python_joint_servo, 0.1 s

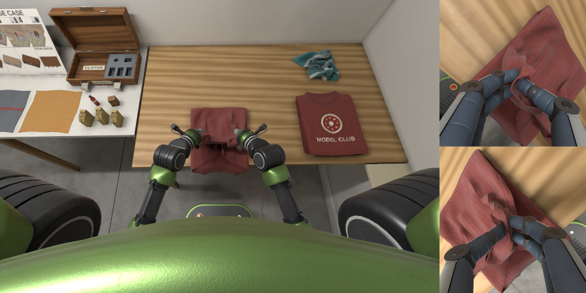R joints -19 -26 125 17 -40 140, 425 -98 130, 43 1 -90, -64 -71 -31, 1, tips 0 -16 145, 12 3 146, -12 3 146. L joints -19 -26 125 16 -40 141, 427 104 131, 44 1 -90, 65 -69 31, 0, tips 0 13 144, 12 -1 145, -12 0 145. Torso joints 706. Base. Head 0 68. Camera 88 0 886, 37 0 -93, 0 -100 0
right.servo_j([-0.335, -0.450, 2.177, 0.303, -0.703, 2.446])
right.gripper.move(0.001)
right.move_thumb(0.000, -0.016, 0.145)
right.move_index(0.012, 0.003, 0.146)
right.move_middle(-0.012, 0.003, 0.146)
left.servo_j([-0.331, -0.453, 2.180, 0.273, -0.694, 2.468])
left.gripper.move(0.000)
left.move_thumb(0.000, 0.013, 0.144)
left.move_index(0.012, -0.001, 0.145)
left.move_middle(-0.012, 0.000, 0.145)
torso.move(0.706)
base.move(0.000, 0.000, 0.000)
head.move(-0.002, 1.187)

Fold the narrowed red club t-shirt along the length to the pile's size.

right.servo_j([-0.368, -0.508, 2.129, 0.304, -0.583, 2.425])
right.gripper.move(0.000)
right.move_thumb(0.000, 0.012, 0.130)
right.move_index(0.012, -0.018, 0.134)
right.move_middle(-0.012, -0.017, 0.134)
left.servo_j([-0.362, -0.503, 2.131, 0.282, -0.590, 2.441])
left.gripper.move(0.001)
left.move_thumb(0.000, -0.014, 0.129)
left.move_index(0.012, 0.019, 0.134)
left.move_middle(-0.012, 0.019, 0.134)
head.move(-0.002, 1.184)
